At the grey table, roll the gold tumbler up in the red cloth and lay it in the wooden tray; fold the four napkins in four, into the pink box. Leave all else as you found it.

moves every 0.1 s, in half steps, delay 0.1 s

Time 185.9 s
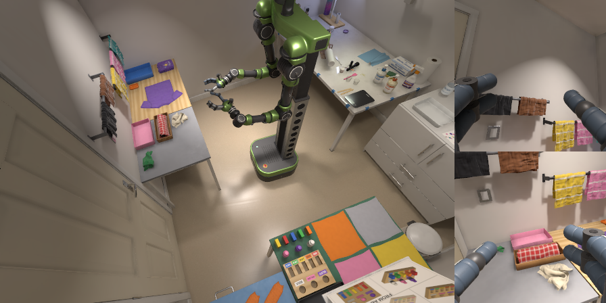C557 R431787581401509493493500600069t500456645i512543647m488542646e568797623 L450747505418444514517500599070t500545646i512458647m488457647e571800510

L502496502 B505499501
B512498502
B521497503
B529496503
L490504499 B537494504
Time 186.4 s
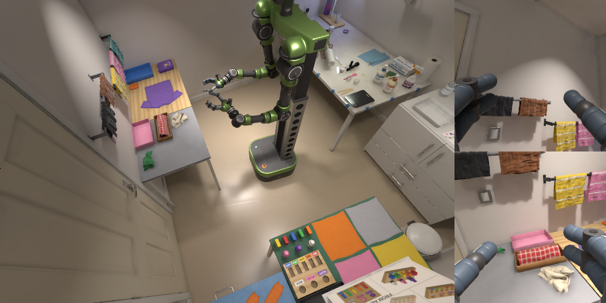C557 R428786580401508492492500600069t500456645i512543647m488542646e563797622 L447746504418444513516500599070t500545646i512458647m488457647e566800509

B543493505
B548492507
R498500500 B552492507
B556491507
B559491508
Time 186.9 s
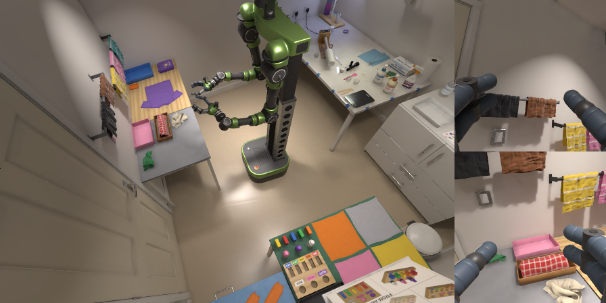C557 R403787574401509490490500600069t500456645i512543647m488542646e538797620 L424747499418444512514500599070t500545646i512458647m488457647e544800507

B561491508
B562491508
B562490508
B560490508
B557491507
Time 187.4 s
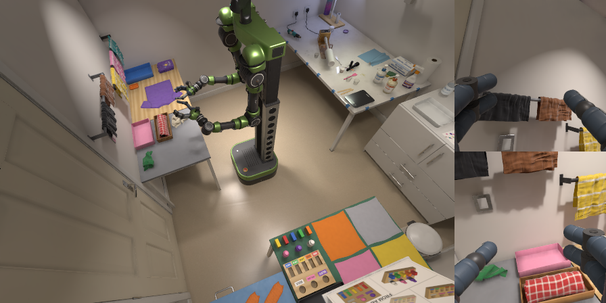C557 R370787565401509487487500599069t500456645i512543647m488542646e504797615 L393747491418444509511500599070t500545646i512458647m488457647e513800502

B553492507
B548492507
B543493506
B537494504
B530496503
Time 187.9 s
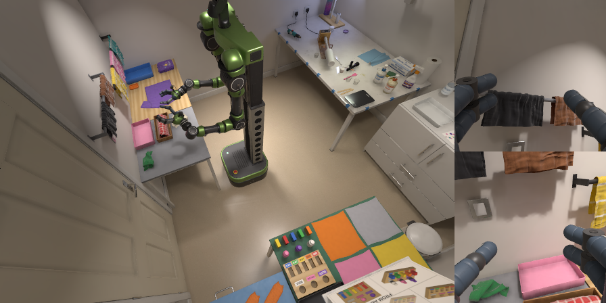C557 R342787557402509485485500599069t500456645i512543647m488542646e476797611 L367747484417444507509500600070t500545646i512458647m488457647e488800498

B522497503
B514498502
hold
hold
hold
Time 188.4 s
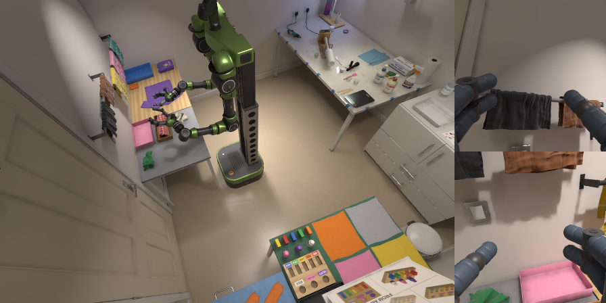C557 R332787554402509484484500599069t500456645i512543647m488542646e465797609 L357747480417444507508500600070t500545646i512458647m488457647e478800496

hold
hold
hold
R498494498500502496500t500508500i500492500m500492500 L496498500504498496500t500493500i500508500m500508500
R500482496497502494500t500512500i500488500m500488500 L500492500505496493500t500488500i500512500m500512500
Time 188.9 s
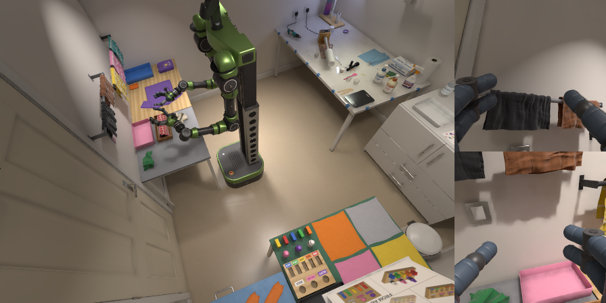C557 R333786554402509484484500599069t500456645i512543647m488542646e465797609 L358747481417444507508500600070t500545646i512458647m488457647e478800496

R501468494495504490500t500501500i500499500m500499500 L502486502511494489500t500488500
R499458490495506488500t500508499i500494499m500494499 L500484502513494485500t500493499i500505499m500505499
R494448484492508483500t500503500i500496500m500497500 L492482503518492478500t500498500i500502500m500502500
R488438481492508481500t500509499i500493499m500493499 L486478501522490474500t500492498i500506499m500506499
R484436479490510477500t500517496i500486498m500486498 L482476498523488472500t500484496i500512498m500512498
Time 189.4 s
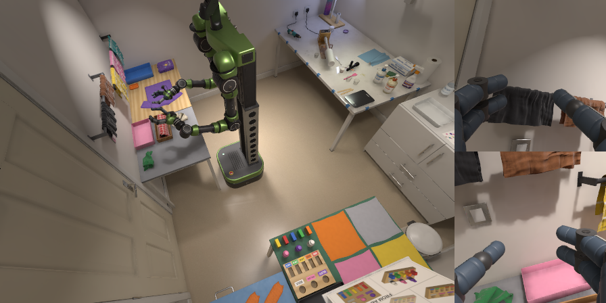C557 R332780552402516487487504599051t500466645i512534646m488534646e460798608 L357745481412452499503492600047t500532645i512468646m488468646e480800497

R482436480490510477500t500504500i500497500m500497500 L482476498523488472500t500497500i500502500m500502500
R482436480490510477500t500497501i500502501m500502501 L480476498523488472500t500505502i500497501m500497501
R482436478490510477500i500505501 L480476498525488471500
R480438478490510477500 L480476498525488469500i500496501
R478440476490510475500m500501500 L478476496525488469500
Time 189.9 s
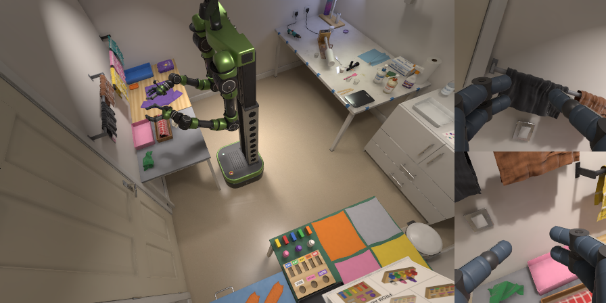C557 R327767548405532492496512599041t500471645i512529646m488529646e443800601 L352740480405474484491474596041t500529645i512471646m488471646e478800496

R476442476492510475500 L474476497523488470500
R473444474492510477500t500499500 L469478495523486472500
R473446474490510477500 L467478495523486472500
R471448475490510477500 L467478493525488471500
R471448475490510477500 L467478493525488469500
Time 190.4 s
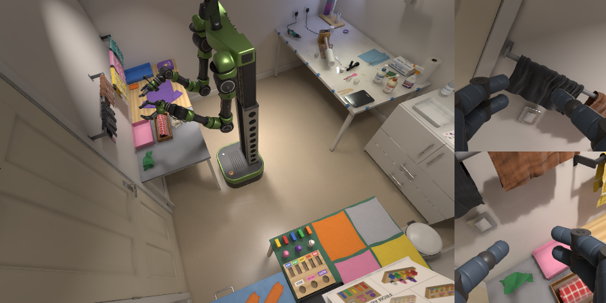C557 R321755542412548497507519598044t500469645i512530646m488530646e420797588 L345736478404500472474461588044t500531646i512470647m488470647e466800494

R469450473490510477500 L465480493525488469500
R469450471490510477500 L461480492525486469500
R467454471490510477500 L459480492525486471500
R465456469492510477500 L459482492525486471500
R465460471492512479500 L457482492525486471500
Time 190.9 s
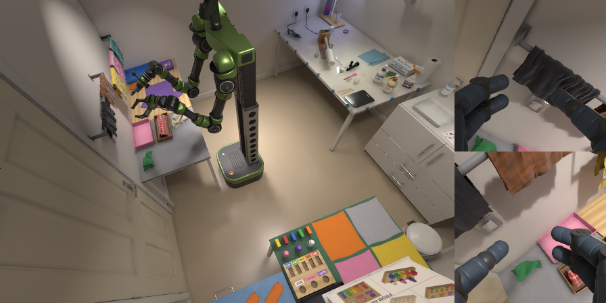C557 R314744536422563499519524595045t500468645i512530646m488530646e400787576 L336732476410527465456453577044t500531646i512470647m488470647e446794491

R465460471490512479500 L457482492525486471500
R465464471490512479500 L455482490525486471500
R463466469490510477500 L453484491526486473500
R463468469490510479500 L451484489526486473500
R461470470490510479500 L449486489526486473500
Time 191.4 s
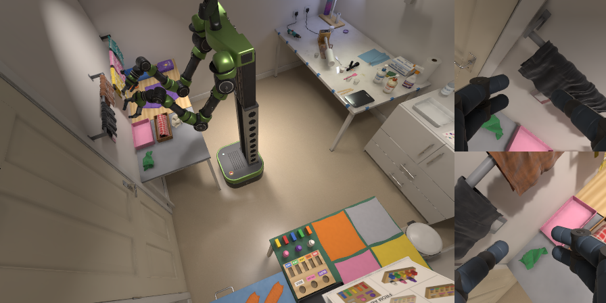C557 R306737529435576501531526591045t500468645i512530646m488530646e385773567 L326730473423552464438451561044t500531646i512470647m488470647e424783489

R457472468490512479500 L447486489526486473500
R455474466488512479500 L445488489526486473500
R453476466488510479500 L445488487523486472500
R451478467490510477500 L442488486523488472500
R448478465490510477500 L440488486523488472500
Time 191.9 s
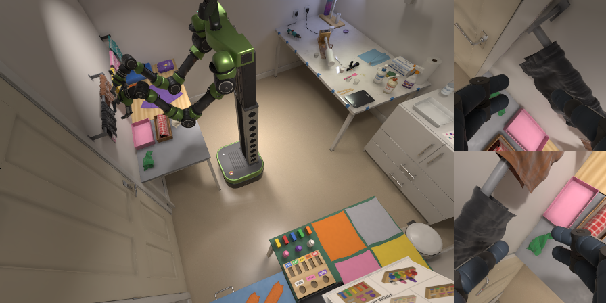C557 R296731521449586499544527586045t500468645i512530646m488530646e375759561 L313728471440574469422455544044t500531646i512470647m488470647e408767487

R446480463490510477500 L438490484525488471500
R446482463490510479500 L436490484525488471500
R444482463490510479500 L436490484524488474500
R444484463490510479500 L436492484524490474500
R449486469490508481500 L442494486522490476500
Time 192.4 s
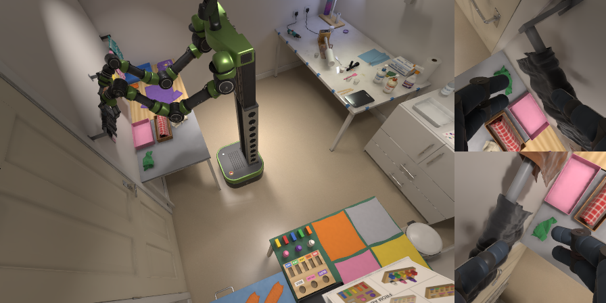C557 R283728513465594496555524580045t500468645i512530646m488530646e366742558 L299727467461590480410467529044t500531646i512470647m488470647e395746483

R455490472490506485500 L451494489518492480500
R468494479493504489500 L463494492515494485500
R479494486495504492500 L475496494511496489500
R489496493 L490496497
R498496496498502498500
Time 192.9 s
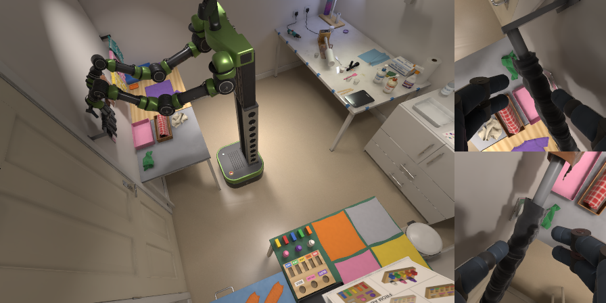C557 R274726506477597493562521576045t500468645i512530646m488530646e361726557 L288726465477597491404479519044t500531646i512470647m488470647e388726479

hold
hold
hold
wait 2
R504500504
R506500503 L506498501
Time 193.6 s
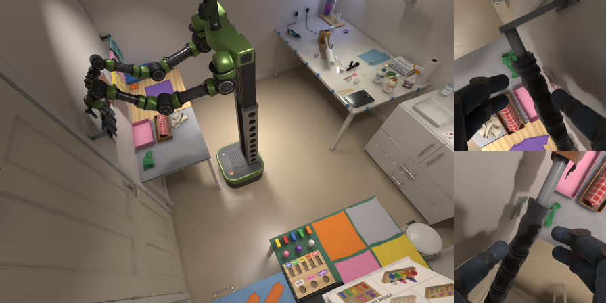C557 R273726506478597492563521575045t500468645i512530646m488530646e360724557 L288726464477597492404479519044t500531646i512470647m488470647e388724479

hold
hold
hold
R502500500t500496500i500505500m500505500 L502500504t500504500i500497500m500496500
R500504498t500492500i500508500m500508500 L498504504t500508500i500492500m500492500
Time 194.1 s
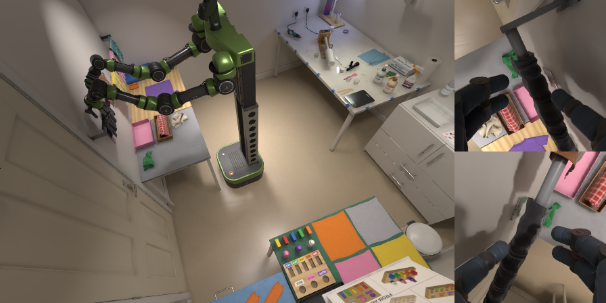C557 R273726506478597492563521575045t500468645i512530646m488530646e360725557 L288726464477597492404479519044t500531646i512470647m488470647e388725479

R500508496t500493500 L495508507
R497512494 L493510507
R497516492 L491514509
R495520490 L489520509
R497524492 L493524507
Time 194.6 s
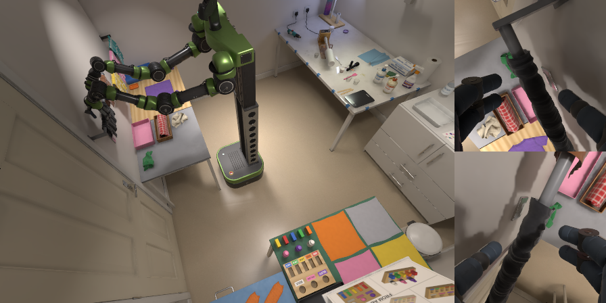C557 R272729505478597492563521575059t500461645i512538646m488538646e361725557 L286728466477597492404479519059t500539646i512462647m488462647e388724480

R498526496500500502500 L494526505
R500526498 L498528502
R502528500 L500530502
R502528502 L502530502
R502526502 L504528500
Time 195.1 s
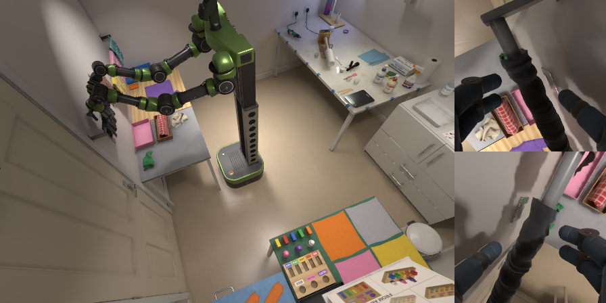C557 R271735503477597492563521575059t500461645i512538646m488538646e361727557 L284735466477597492404479519059t500539646i512462647m488462647e388727481

R502524502 L504524500
R504522502 L504522500
R504516502 L504516502
R504510502 L504512502
hold
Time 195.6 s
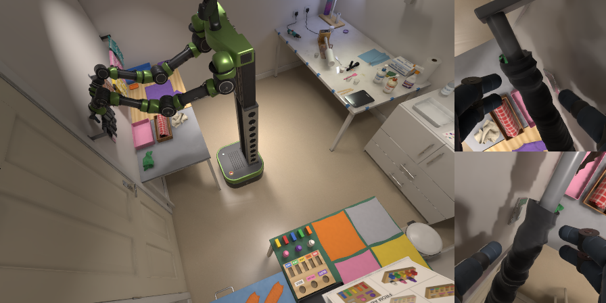C557 R271740503477597492563521575059t500461645i512538646m488538646e362731557 L284740466477597492404479519059t500539646i512462647m488462647e389731481

hold
hold
R504502502t500504500i500496500m500496500 L504500502t500496500i500504500m500504500
R504504502t500505500i500495500m500495500 L504502500t500495500i500505500m500505500
R504506500 L504504500t500495500i500505500m500505500
R504504500t500505500i500495500m500495500 L504504500t500495500i500505500m500505500
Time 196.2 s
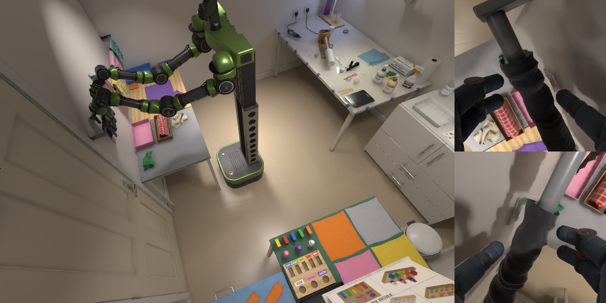C557 R271741504477597492563521575053t500464645i512535646m488535646e362732558 L284741466477597492404479519053t500535646i512465647m488466647e389731481

Rt500505500i500495500m500495500 L504502502t500494500i500505500m500505500
R504500502t500505500i500495500m500495500 Lt500494500i500505500m500505500
Rt500505500i500495500m500495500 Lt500494500i500505500m500505500
Rt500505500i500495500m500495500 Lt500494500i500506500m500505500
Rt500505500i500495500m500495500 Lt500494500i500506500m500505500
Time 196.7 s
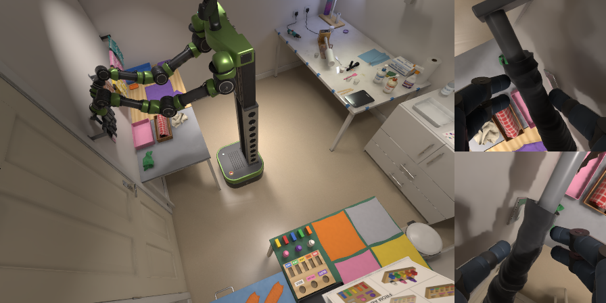C557 R271742503477597492562521575040t500471645i512528646m488528647e362733558 L284742466477597492404479519038t500527646i512472647m488472647e390732481

Rt500505500i500495500m500495500 Lt500494500i500506500m500505500
Rt500504500i500495500m500495500 Lt500493499i500506500m500505500
Rt500505500i500495500m500495500 Lt500493499i500506500m500505500
Rt500505500i500495500m500495500 Lt500498499i500506500m500505500
Rt500505500i500495500m500495500 Li500507499m500505500
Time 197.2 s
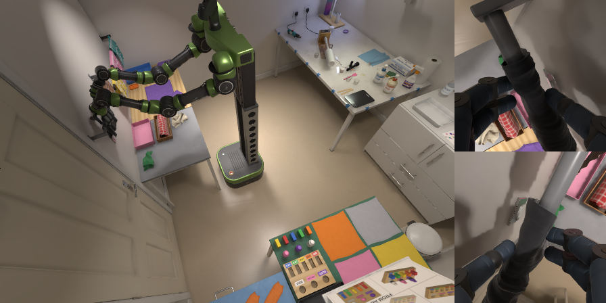C557 R270742503477597492563521575029t500476646i512523647m488521647e362733558 L284742466477597492404479519028t500524646i512477648m488479647e390732481

Rt500501499i500494499m500495500 Li500508499m500505500
Rt500501499i500493499m500495500 Li500503499m500505500
Rm500495500 Lt500498499m500505500
R504498502500498500500i500493499m500495500 Lm500505500
Rt500501500i500498499m500495500 Lm500505500
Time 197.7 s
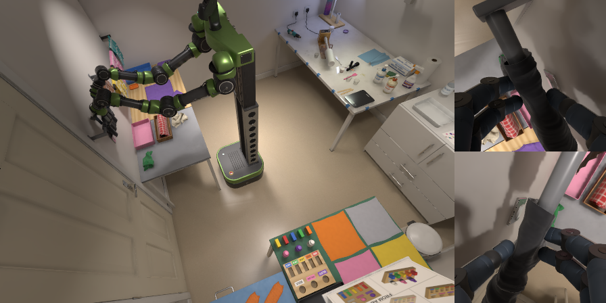C557 R271742504477597492563521575026t500474646i512521647m488514647e362733558 L284742466477597492404479519026t500525646i512479648m488486647e390732481

Rm500495500 Lt500499500m500505500
Rm500495500 Lm500505500
Rm500495500 Lm500505500
Rm500495500 Lm500505500
Rm500494500 Lm500506499
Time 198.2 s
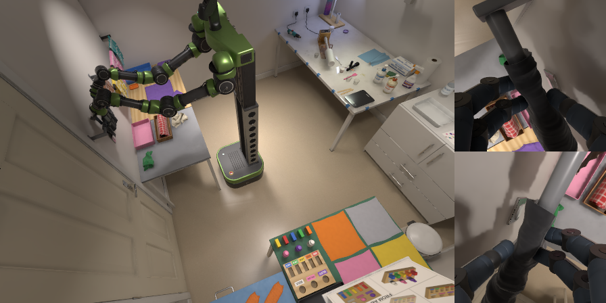C557 R271742503477597492562521575024t500474646i512522647m488508647e362732558 L284742466477597492404479519023t500526646i512479647m488492647e390732481

Ri500498499m500493499 Lm500507499
Rm500492499 Lt500498499m500505499
Rt500508498i500495499m500493497 Lt500492498i500506498m500507497
Rt500514495i500491497m500489494 Lt500485495i500511496m500511494
Rt500519493i500487496m500486492 Lt500484495i500512496m500512494
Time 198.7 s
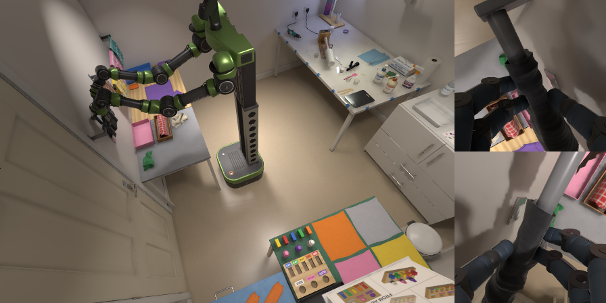C557 R271742504477597492562521575023t500474646i512521647m488507649e362732558 L284742466477597492404479519022t500526646i512480647m488493648e390732481

Rt500518494 Lt500483494i500513496m500514493
Lt500483494
hold
hold
hold
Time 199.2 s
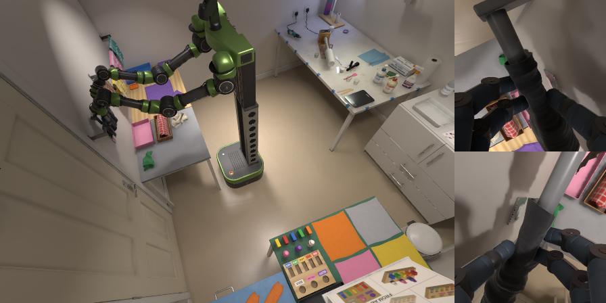C557 R271742503477597492563521575021t500475645i512520647m488507648e362732558 L284742466477597492404479518021t500525645i512480647m488493648e390732481

hold
hold
hold
hold
hold
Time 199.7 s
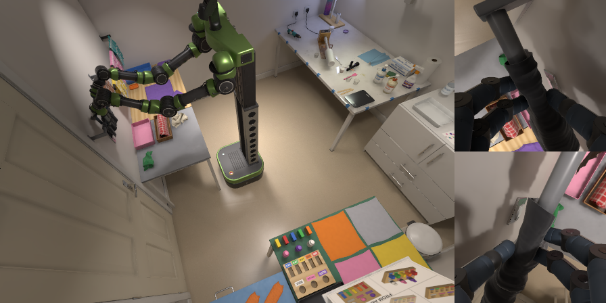C557 R271742503477597492563521575021t500475645i512520647m488507648e362732558 L284742466477597492404479518021t500525645i512480647m488493648e390732481

hold
R502496502
L502496502
R502494502 L502494500
R502492502
R502490502 L502492502
L502490502
R504488502
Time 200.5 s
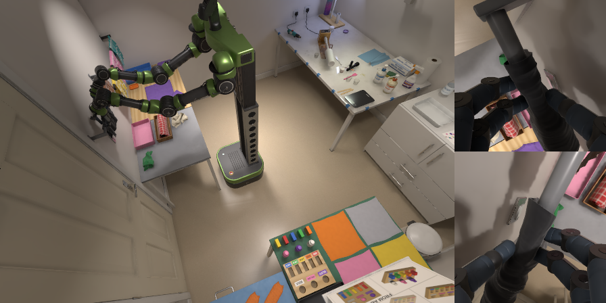C557 R271742503477597492563521575021t500476645i512521647m488507648e362732558 L284742466478597492404479518021t500524645i512480647m488492648e389731481

R504488502 L504490502i500514495
R504488502 L502494500
R502496500 L500502498t500496500i500507498m500509497
R496506498t500505499i500494499m500492497 L496506498t500501501i500501500m500502500
R496506498t500500501i500499500m500497500 L496504498t500502502i500500501
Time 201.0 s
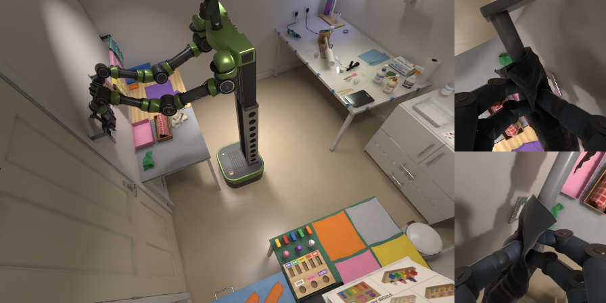C557 R272739504476597492562522575003t500486642i512513644m488499644e362731557 L285739467477597492404479519003t500514642i512487645m488501644e389730481

Rt500497502i500500501m500499501
R496504500t500498501m500498500 L498502498
R496504500i500499500 L498502498t500499500i500502500m500502500
R496504500t500501500
R496502500 L498500498
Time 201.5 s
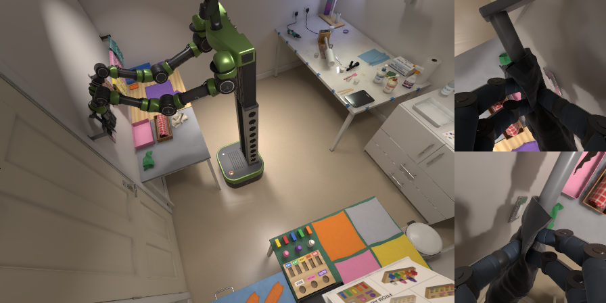C557 R272738504477597492562521576005t500484644i512514646m488500645e362730557 L285739467477597492404479519006t500516644i512486646m488500645e389729481

L498498498t500499500
R498500500m500497499 Lm500503499
Rt500501500i500497500m500496499 L500498498t500499500i500503499
R500500500t500502500m500496499 L500498498t500498500m500504499
R502500500t500503499i500496499m500496499 L502498498t500497499i500504499m500504498
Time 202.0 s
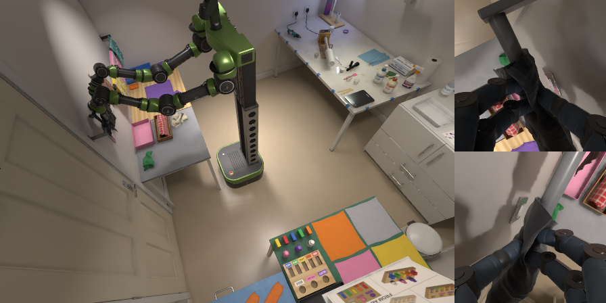C557 R271738504477597492562521576004t500485644i512514646m488498645e362729557 L284738467477597492404479519004t500515644i512487646m488501645e389729481

R502498500t500504498i500494498m500495498 L502496500t500496499i500504499m500505498
Rt500506498i500495498 Lt500495498i500504499m500505498
R504496502i500496499m500494497 L504494502t500495498i500504499m500506498
Rt500507498i500497499m500493497 Lt500497499i500501500m500504499
R504494502t500507497i500497499 L504494502
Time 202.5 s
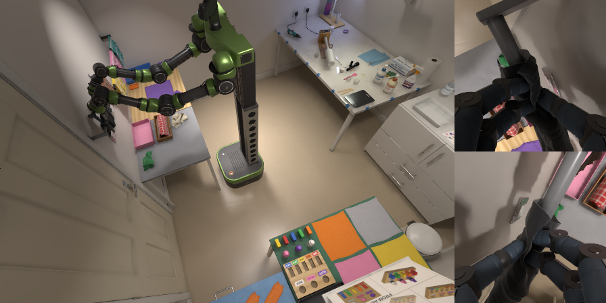C557 R270737503477597492562521576000t500486644i512508644m488498645e362729557 L284737466477597492404479519000t500514644i512492644m488502646e389729481

R504494502t500508497i500497499m500492496 L504494502
R504494502t500509496i500496499m500491495 L504494502
R504494502t500510496 L504494502
R504494502i500497499m500490495 L504494502
R504494502 L504494502
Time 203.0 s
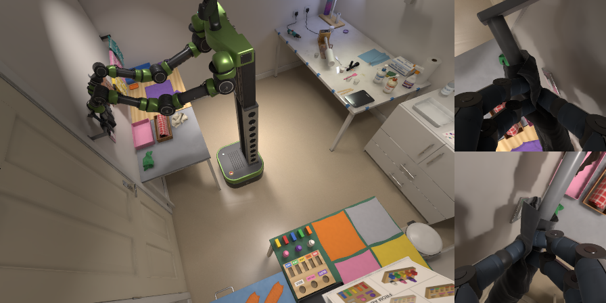C557 R271737503477597492562521576000t500488643i512504643m488499646e361729557 L284737466477597492404479519001t500515644i512492645m488502646e389728481

R504494502 L504494502
R504492502 L504492502
hold
R504494502 L504494500
R504494502 L504494500
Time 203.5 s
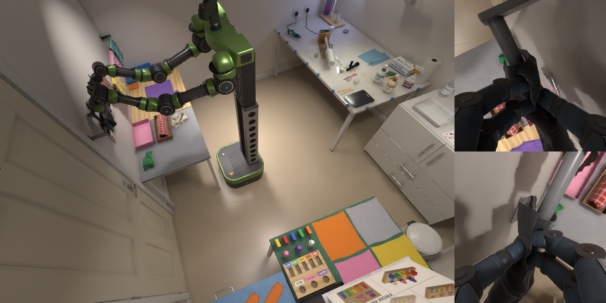C557 R271736503477597492562521576000t500488643i512503643m488499646e361728557 L284735466477597492404479519001t500515644i512492645m488502646e388727481

R504494502 L504494500
R504494502 L504494502
R504494502 L506494501
hold
hold
